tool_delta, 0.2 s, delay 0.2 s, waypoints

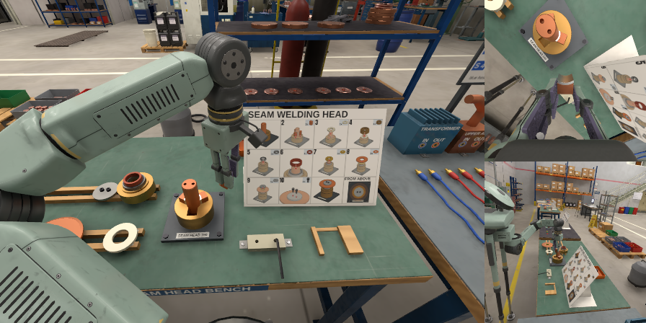R -30 332 350, 0 100 0, 57 0 82, 25. Base. Head -4 40. Camera 538, 0 64 77, 100 0 0

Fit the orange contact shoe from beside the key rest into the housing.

R575460499500500578475 B500500500 E499500
